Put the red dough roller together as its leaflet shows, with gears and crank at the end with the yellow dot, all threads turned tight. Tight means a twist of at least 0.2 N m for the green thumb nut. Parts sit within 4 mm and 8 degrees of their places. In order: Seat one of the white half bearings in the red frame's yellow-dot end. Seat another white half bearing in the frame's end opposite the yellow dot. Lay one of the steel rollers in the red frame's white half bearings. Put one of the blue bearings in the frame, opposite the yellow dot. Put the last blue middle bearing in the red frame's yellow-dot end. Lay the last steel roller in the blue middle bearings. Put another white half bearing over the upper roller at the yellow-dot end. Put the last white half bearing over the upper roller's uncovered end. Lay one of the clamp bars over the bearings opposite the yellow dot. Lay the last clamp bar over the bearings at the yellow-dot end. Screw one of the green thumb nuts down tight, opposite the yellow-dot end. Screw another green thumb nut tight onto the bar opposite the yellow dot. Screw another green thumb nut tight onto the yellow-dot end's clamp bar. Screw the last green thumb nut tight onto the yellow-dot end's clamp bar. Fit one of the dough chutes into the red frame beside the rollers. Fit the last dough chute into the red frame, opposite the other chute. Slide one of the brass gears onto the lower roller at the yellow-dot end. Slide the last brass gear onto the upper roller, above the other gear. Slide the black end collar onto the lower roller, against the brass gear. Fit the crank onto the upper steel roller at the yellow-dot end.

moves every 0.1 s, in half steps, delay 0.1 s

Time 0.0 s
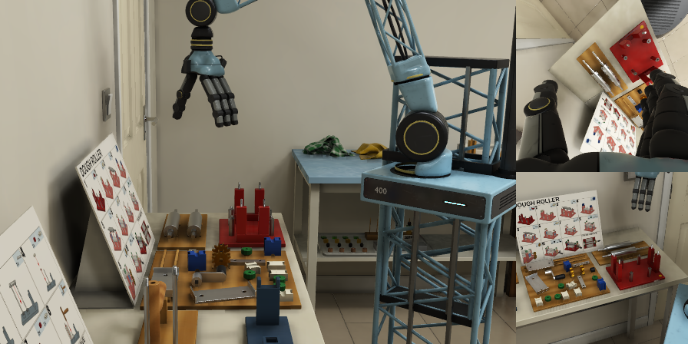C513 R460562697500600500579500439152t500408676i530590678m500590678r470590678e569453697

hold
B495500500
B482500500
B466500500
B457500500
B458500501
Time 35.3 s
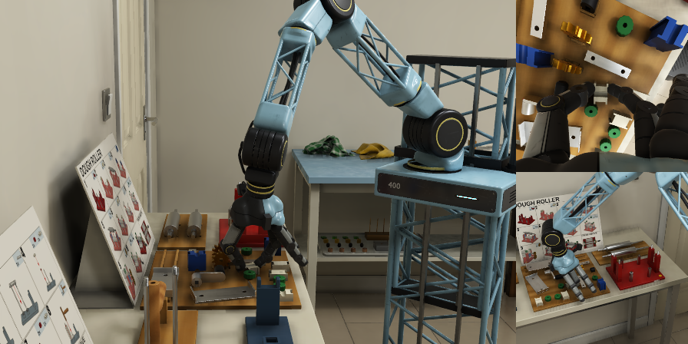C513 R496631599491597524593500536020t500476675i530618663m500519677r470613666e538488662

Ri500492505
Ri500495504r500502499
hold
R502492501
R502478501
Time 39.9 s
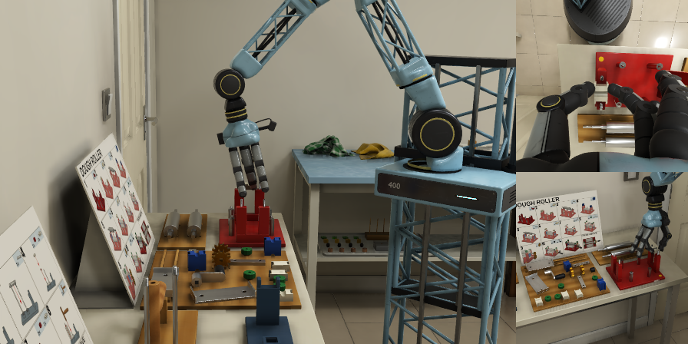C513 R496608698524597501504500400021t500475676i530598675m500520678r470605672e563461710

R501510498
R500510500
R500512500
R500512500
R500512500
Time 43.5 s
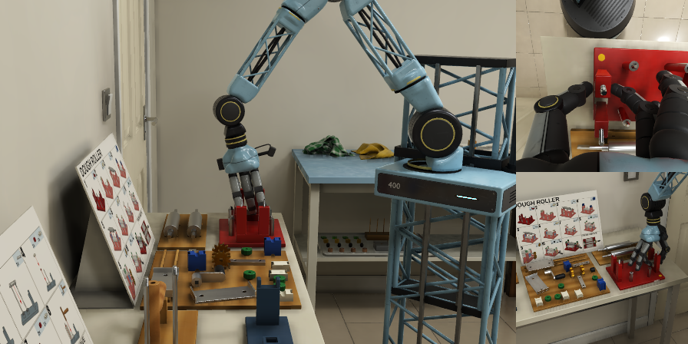C513 R496625698524597501504500400029t500472676i530599674m500524678r470606671e551468711

Ri500518488r500514490
Ri500513491r500510492
Ri500507494r500506495
Ri500504497r500504497
Ri500501499
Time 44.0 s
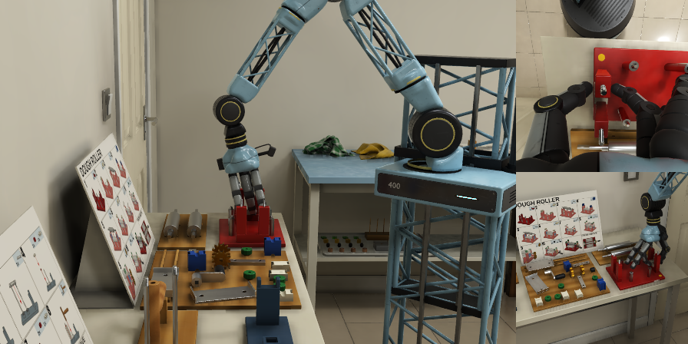C513 R496625698524597501504500400031t500471676i530624658m500526679r470622659e551468711

R500492500i500504496
R502480501i500502498
R502464501i500503497r500502498
R500450500
R498442499
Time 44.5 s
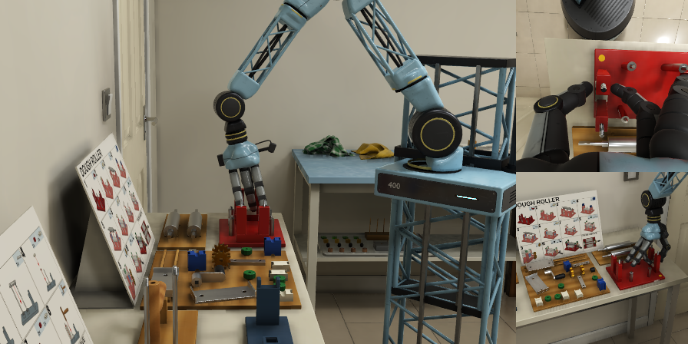C513 R496621698524597501504500400031t500471676i530622659m500526679r470623659e554467710

R500440500
R500448500
R500462500
R501478498
hold
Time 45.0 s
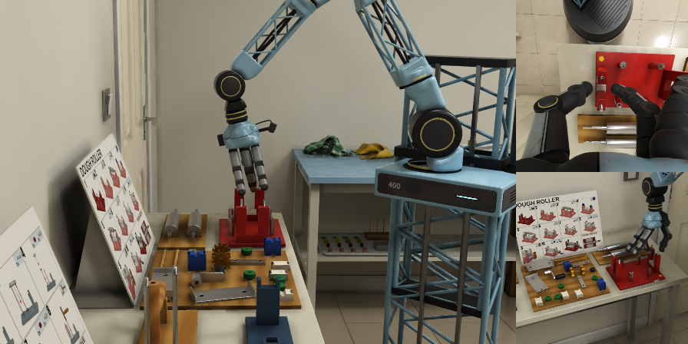C513 R496608698524597501504500400031t500471676i530622659m500526679r470623659e563461710

R500498500
hold
hold
Rt500497502m500504501
Rt500482505m500519504
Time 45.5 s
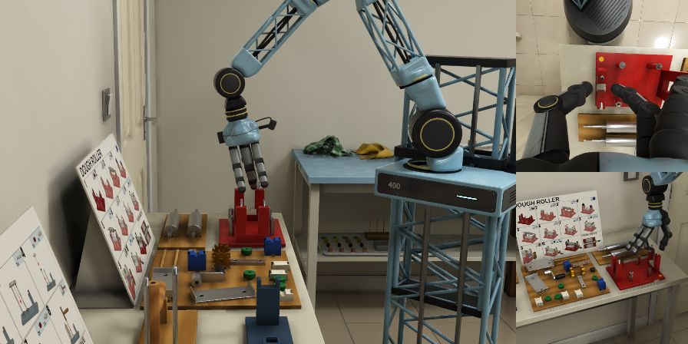C513 R496606698524597501504500400032t500471676i530622659m500526679r470623659e563461710

Rt500459506m500538505
Rt500444500m500554500
Rt500453495m500542496
Rm500527494
Rt500486495m500512496
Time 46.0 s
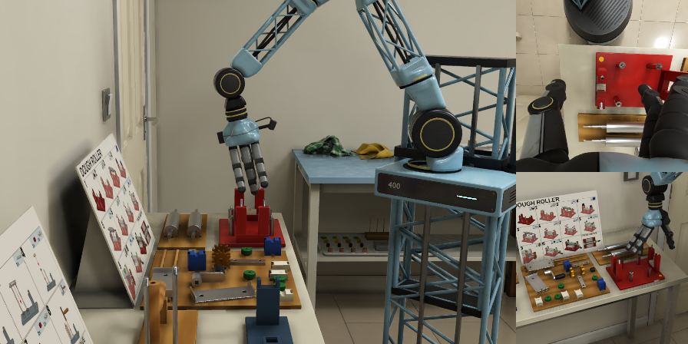C513 R496606698524597501504500400143t500416679i530622659m500582681r470623659e563461710

hold
Rt500497499
R500492500t500503500i500502498m500497500r500502498
R500480500t500507500m500493500
R502466494500502500500t500509500m500490500
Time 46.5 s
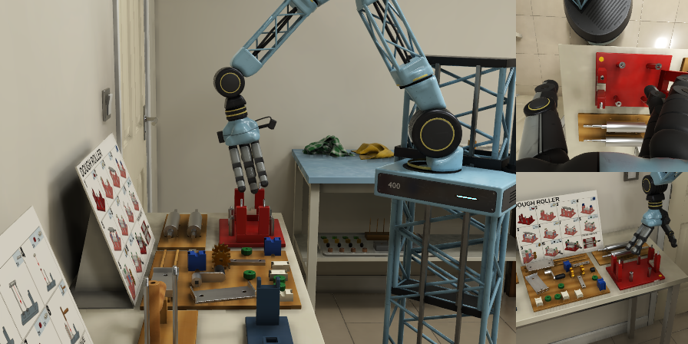C513 R496605698525597501504500400152t500410677i530622659m500588679r470622659e563461710

R504458483500504500500t500510499m500490499
R505460465500510500500t500509499m500490499
R509470445499516502500t500508499m500490499
R511484432499524502500t500507499m500490500
R513494421498534503500t500506499m500490500
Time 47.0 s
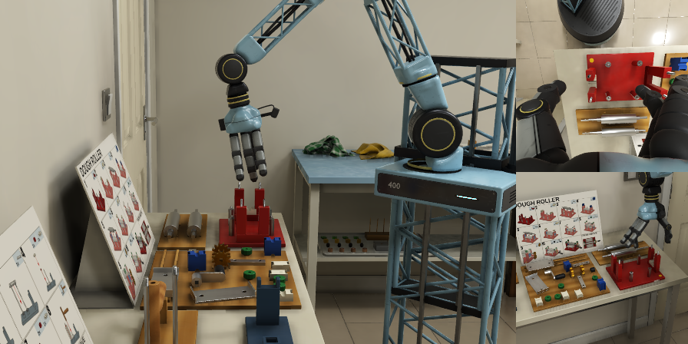C513 R497596689523597498495499400124t500424676i530621660m500571678r470622659e570457707

R513502419498542503500t500507500m500489501
R513506421497548505500t500508500m500489500
R514508424497552505500t500509500m500489500
R513508426497554505500t500509500m500489500
R514508427497556505500t500509500m500489497
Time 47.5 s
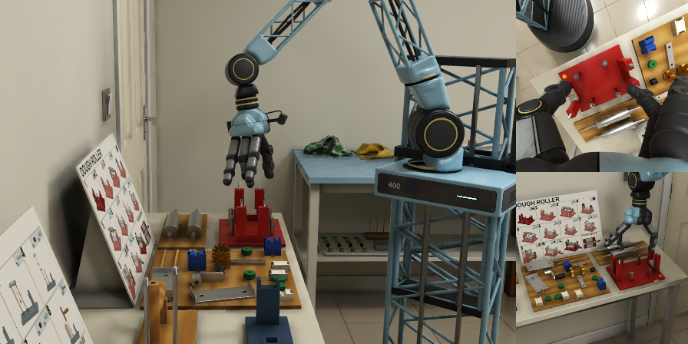C513 R500597668517598489455497411097t500434676i530621660m500555678r470622659e574456701

R513508429498556506500t500509500m500488492
R513508429500556507500t500509500m500488488
R514508427500554507500t500509500m500490485
R514508427500554507500t500509499m500490490
R514508427500554507500t500510495m500491495
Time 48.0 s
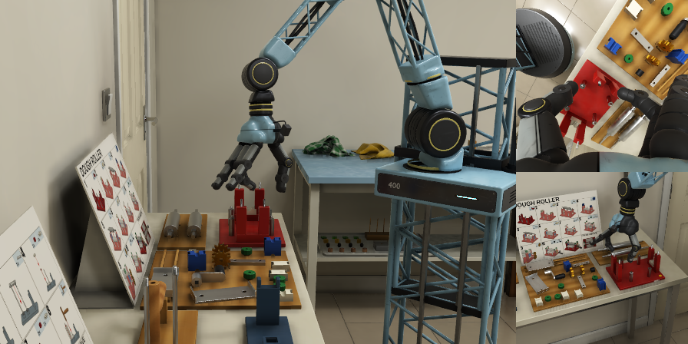C513 R503600651505598483420494440068t500445676i530621660m500537665r470622659e579454694

R513508426501554506500t500511490m500490499
R511508428502554504500t500511485m500494499
R511508432502552504500t500510487m500496500
R511508435504548505500t500510491m500498500
R512506438504546505500t500508496
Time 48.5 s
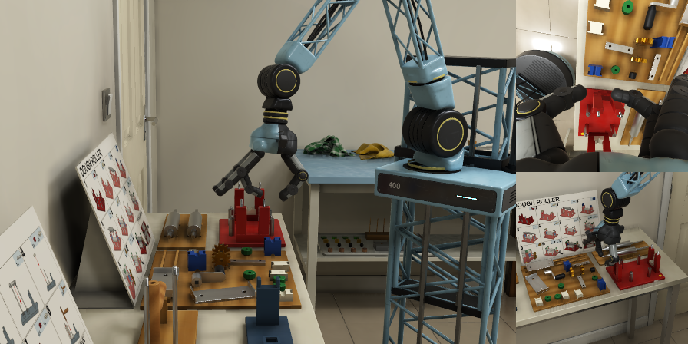C513 R506602630492599486401491490038t500464660i530621660m500525660r470622659e583453684

R512506438504544505500t500506499
R511506439502544504500t500505501
R509508438503544502500m500499499
R510508436505546503500t500504499i500501499m500496498r500501499
R511508435505548503500t500502500i500503497m500499500r500503497
